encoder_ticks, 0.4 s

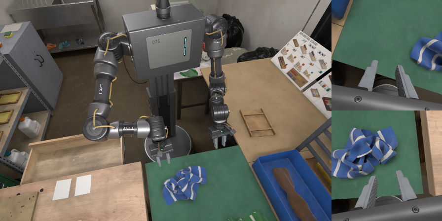R joints 62 25 -88 109 -84 -50 170, 488 -157 983, 39 0 -92, 0 -100 0, 37. L joints 9 9 -29 114 12 -97 19, 488 162 984, 39 -1 -92, 0 -100 1, 35. Torso joints 943. Base. Camera 857 -229 1864, -61 16 -77, 30 95 -4
2757,2337,1047,3286,1093,1485,3977,37,2152,2153,1718,3342,2185,941,2259,35,943,0,0,2048

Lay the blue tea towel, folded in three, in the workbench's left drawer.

2758,2334,1045,3289,1087,1483,3986,37,2150,2154,1719,3346,2186,941,2258,35,943,14,0,1999
